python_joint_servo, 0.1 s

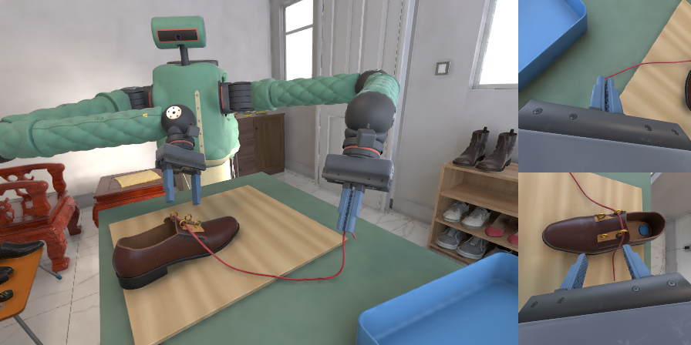R joints 83 23 -86 115 45 -89 41, 746 101 106, 63 9 -77, 61 -67 43, 60. L joints 97 62 -100 92 -83 53 -8, 907 420 105, 43 -32 -84, -59 -80 1, 3. Torso joints 548. Base. Camera 1297 260 344, -95 3 -32, 5 100 -5
right.servo_j([1.454, 0.403, -1.499, 2.005, 0.785, -1.545, 0.710])
right.gripper.move(0.060)
left.servo_j([1.692, 1.076, -1.752, 1.607, -1.441, 0.926, -0.140])
left.gripper.move(0.003)
torso.move(0.548)
base.move(0.000, 0.000, 0.000)

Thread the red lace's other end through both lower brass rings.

left.servo_j([1.735, 1.030, -1.793, 1.634, -1.549, 1.004, 0.114])
left.gripper.move(0.006)
